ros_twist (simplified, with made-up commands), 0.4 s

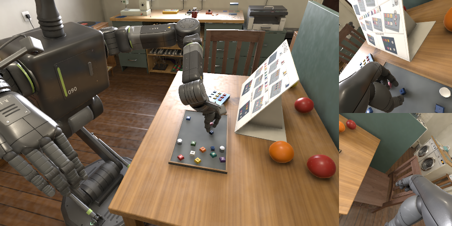R 410 -294 289, 0 0 -100, 100 0 0, 96, tips 15 -12 123, 21 106 124, 4 106 125, -13 107 122, -28 104 102. L 536 202 43, 0 0 -100, -31 -95 0, 11, tips 15 -28 125, 15 -65 125, 6 -43 74, -10 -40 66, -21 -39 59. Camera 704 -387 560, -42 68 -60, 87 50 -4

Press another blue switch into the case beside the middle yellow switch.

right_twist: {linear: {x: 0.000, y: 0.000, z: 0.000}, angular: {x: 0.00, y: 0.00, z: 0.00}}
right_gripper: {position: 0.096}
right_thumb: {thumb_x: 0.000, thumb_y: 0.000, thumb_z: 0.000}
right_index: {index_x: 0.000, index_y: 0.000, index_z: 0.000}
right_middle: {middle_x: 0.000, middle_y: 0.000, middle_z: 0.000}
right_ring: {ring_x: 0.000, ring_y: 0.000, ring_z: 0.000}
right_little: {little_x: 0.000, little_y: 0.000, little_z: 0.000}
left_twist: {linear: {x: 0.000, y: 0.003, z: -0.015}, angular: {x: 0.00, y: 0.00, z: 0.00}}
left_gripper: {position: 0.011}
left_thumb: {thumb_x: 0.000, thumb_y: 0.000, thumb_z: 0.000}
left_index: {index_x: 0.000, index_y: 0.000, index_z: 0.000}
left_middle: {middle_x: 0.000, middle_y: 0.000, middle_z: 0.000}
left_ring: {ring_x: 0.000, ring_y: 0.000, ring_z: 0.000}
left_little: {little_x: 0.000, little_y: 0.000, little_z: 0.000}
